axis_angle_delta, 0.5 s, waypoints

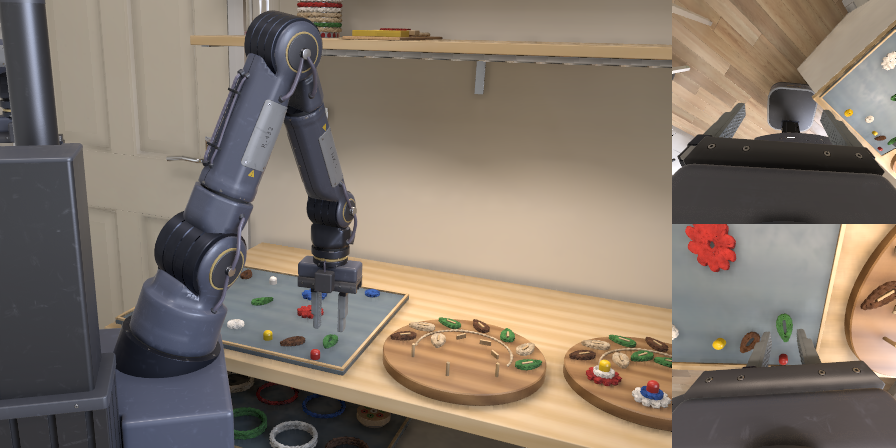R 177 -434 52, 0 0 -100, -49 -87 0, 36. L 431 112 291, 0 0 -100, 0 -100 0, 110. Base. Camera -940 -178 582, 93 -22 -28, -23 -97 2

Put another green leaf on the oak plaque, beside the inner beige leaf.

right position: -0.2 -0.1 -2.8; gripper: 2.2
left position: 0.0 0.0 0.0
base: 0.0 0.0 0.0
